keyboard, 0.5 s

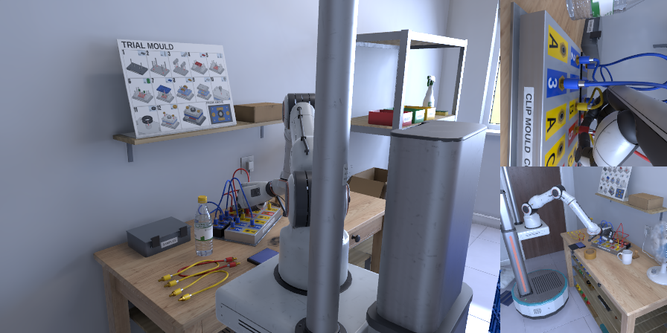R -16 586 1501, -14 65 74, -99 -4 -16, 0, tips 21 52 153, 26 80 157, 9 64 89, -15 61 79, -31 59 72. Base. Camera 641, 0 25 97, 100 0 0

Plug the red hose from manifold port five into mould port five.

> d4 f11 s3
